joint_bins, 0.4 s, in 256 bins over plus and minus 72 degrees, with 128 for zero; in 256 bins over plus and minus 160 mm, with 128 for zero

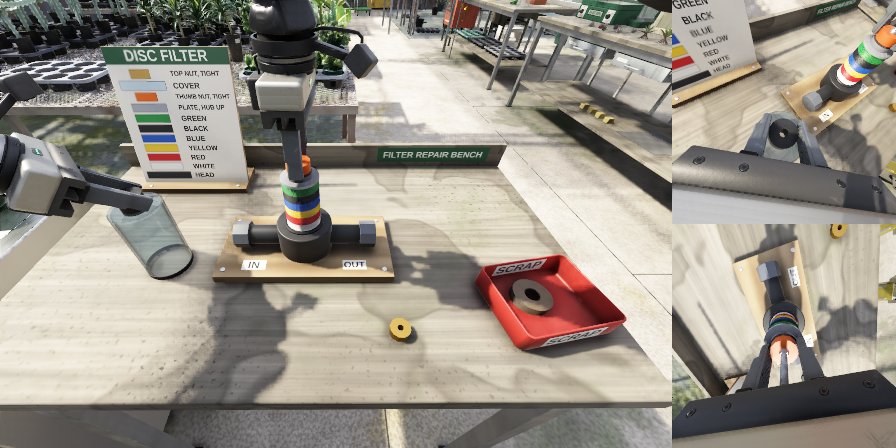R joints 124 -5 -119 65 135 -81 150, 468 53 184, 0 0 -100, -100 6 0, 35. L joints 101 88 -96 118 106 -51 -19, 441 288 146, 50 -49 -71, -70 -71 0, 35. Torso joints 363. Base. Head 0 43. Camera 122 0 391, 73 0 -69, 0 -100 0

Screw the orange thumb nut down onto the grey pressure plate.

123 130 136 128 119 124 80 115 128 128 128 128 128 128 128 59 129 128 128 128 128 128
